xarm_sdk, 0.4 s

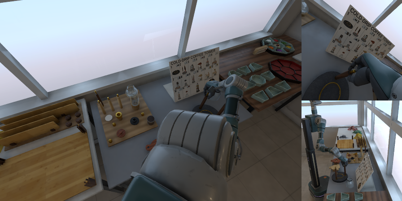R 29 -695 166, -1 1 -100, 68 -73 -2, 5, tips 11 33 125, 21 60 126, 7 45 70, -10 41 62, -22 41 55. Base. Head -61 53. Camera 85 -72 804, 29 -53 -80, -88 -48 0
arm.set_servo_cartesian([29.0, -694.7, 166.3, -179.1, -0.1, 42.9])
arm.set_gripper_position(42)
arm.move_thumb(10.8, 32.8, 125.1)
arm.move_index(20.9, 60.0, 126.0)
arm.move_middle(6.9, 45.0, 70.0)
arm.move_ring(-10.1, 41.3, 61.7)
arm.move_little(-22.0, 41.1, 55.5)
base.move(0.0, 0.0, 0.0)
head.move(-61.3, 52.8)

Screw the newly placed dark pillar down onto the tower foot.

arm.set_servo_cartesian([28.6, -694.1, 166.4, -179.1, -0.1, 42.9])
arm.set_gripper_position(36)
arm.move_thumb(16.3, 30.2, 124.9)
arm.move_index(15.1, 61.8, 125.8)
arm.move_ring(-10.2, 41.8, 61.3)
arm.move_little(-21.5, 41.1, 55.0)
base.move(-0.1, -0.1, 0.0)
head.move(-61.2, 52.8)
